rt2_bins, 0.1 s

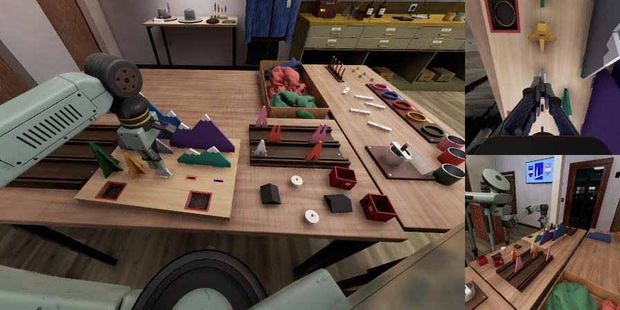R 607 43 936, 0 0 -100, 86 -51 0, 5. Base. Camera 229 -31 1309, 63 -27 -73, -39 -92 0

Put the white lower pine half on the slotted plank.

0 128 128 126 128 128 128 255 128 128 128
